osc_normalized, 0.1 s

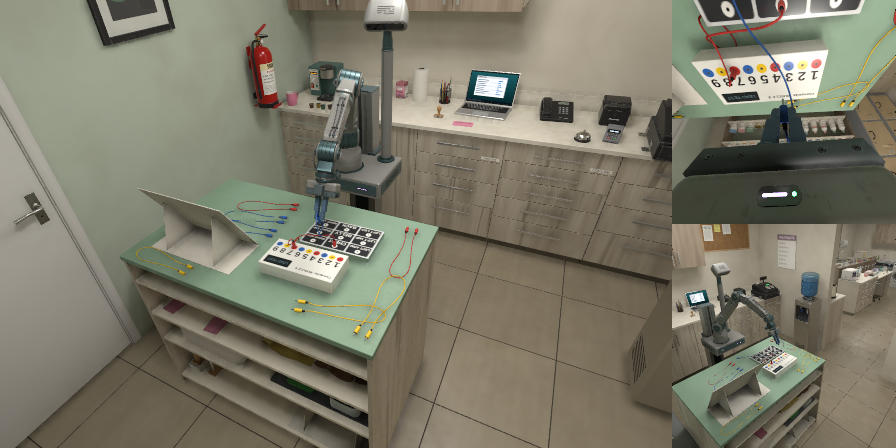R 669 203 216, 46 3 -89, -6 100 0, 11. Base. Camera 1626 830 996, -70 -41 -58, -47 88 -6

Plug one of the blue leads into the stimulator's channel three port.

[0.019, 0.022, -0.116, 0.000, -0.065, -0.150, 1.00, 0.000, 0.000, 0.000]
